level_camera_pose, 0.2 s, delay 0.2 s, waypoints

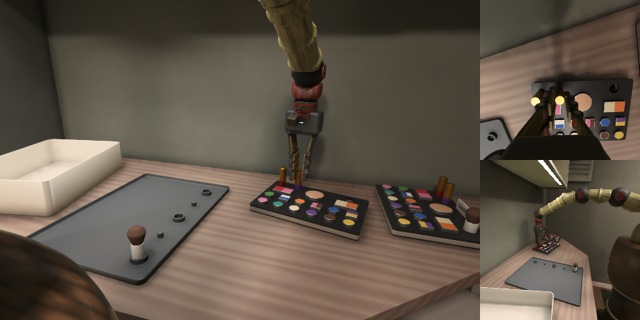R 177 282 760, 1 100 1, 87 0 -50, 17. Base. Camera 350, 1 31 95, 100 -2 0
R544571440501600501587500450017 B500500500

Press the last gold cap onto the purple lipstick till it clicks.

R544569441500600500587500451000
